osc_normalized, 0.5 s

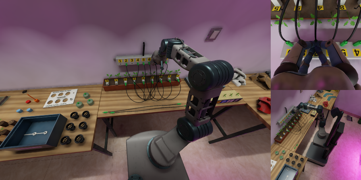R 666 -116 290, 61 -4 -79, 60 67 43, 0, tips 0 -13 159, 14 0 159, 0 5 156, -10 0 157. Base. Head -8 50. Camera 15 152 724, 64 -9 -76, -14 -99 0

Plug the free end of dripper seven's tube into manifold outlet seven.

[0.065, -0.002, 0.003, 0.005, -0.064, -0.003, 1.00, 0.000, 0.000, 0.000, 0.000, 0.000, 0.000, 0.000, 0.004, 0.010, 0.002, 0.000, -0.008, 0.000, 0.000, 0.000, 0.000, 0.000]
